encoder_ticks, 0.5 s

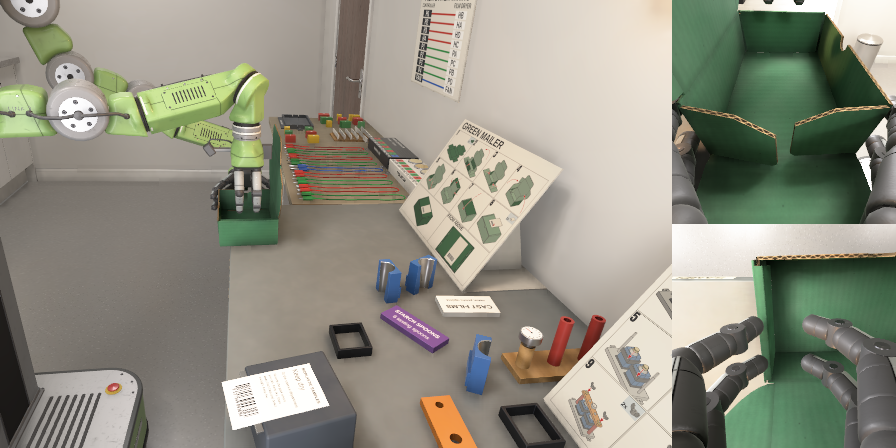R joints -15 2 76 26 47 -130 -30, 551 -72 947, 0 0 -100, -3 100 0, 30, tips 18 -23 146, 18 23 147, -18 22 146, -18 -22 146. L joints 16 19 36 14 108 -121 16, 548 98 881, 0 -95 -32, -100 0 0, 126, tips 19 81 143, 18 -81 142, -18 -81 143, -18 80 143. Torso joints 743. Base. Camera 539 -1066 1353, 20 89 -41, 98 -18 7
1879,2074,2910,2341,2586,566,1712,30,18,-23,146,18,23,147,-18,22,146,-18,-22,146,2236,2264,2463,2206,3279,667,2233,126,19,81,143,18,-81,142,-18,-81,143,-18,80,143,743,0,0,2048

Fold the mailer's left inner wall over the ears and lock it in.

1888,2066,2902,2349,2542,557,1697,14,18,-16,146,18,13,147,-18,15,146,-18,-13,146,2236,2264,2463,2206,3280,667,2233,126,19,81,143,18,-80,143,-18,-81,143,-18,81,143,743,0,0,2048
